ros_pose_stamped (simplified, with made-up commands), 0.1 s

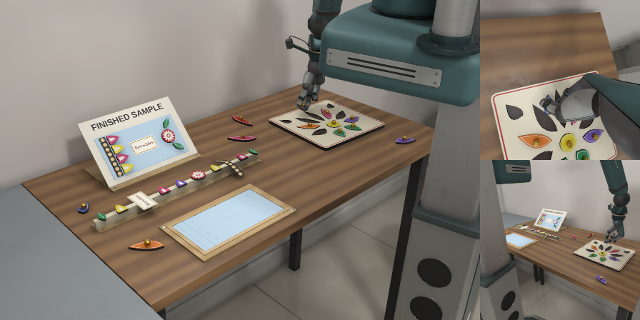R 432 -360 46, -20 57 -79, 25 -75 -61, 0, tips 45 46 119, 21 45 120, 5 40 64. Base. Camera -256 961 671, 51 -72 -48, -82 -58 0
pose: {position: {x: 0.4317, y: -0.3599, z: 0.0457}, orientation: {x: -0.935, y: -0.153, z: 0.053, w: 0.316}}
gripper: {position: 0.0000}
thumb: {thumb_x: 0.0449, thumb_y: 0.0458, thumb_z: 0.1188}
index: {index_x: 0.0205, index_y: 0.0453, index_z: 0.1196}
middle: {middle_x: 0.0051, middle_y: 0.0398, middle_z: 0.0641}
base: {forward: 0.0000, left: 0.0000, turn_left: 0.000}

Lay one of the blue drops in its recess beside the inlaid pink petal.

pose: {position: {x: 0.4132, y: -0.4204, z: 0.0455}, orientation: {x: -0.948, y: -0.021, z: 0.009, w: 0.316}}
thumb: {thumb_x: 0.0428, thumb_y: 0.0475, thumb_z: 0.1189}
index: {index_x: 0.0204, index_y: 0.0452, index_z: 0.1195}
middle: {middle_x: 0.0051, middle_y: 0.0399, middle_z: 0.0640}
